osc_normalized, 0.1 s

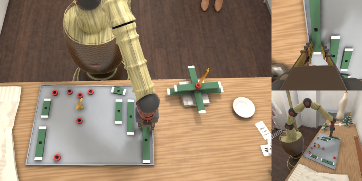R 639 272 33, 1 5 -100, -3 -100 -5, 31. Base. Camera 955 174 1080, -43 5 -90, 3 100 4

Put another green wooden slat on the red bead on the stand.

[-0.021, 0.015, 0.103, 0.000, 0.000, 0.000, 1.00, 0.000, 0.000, 0.000]
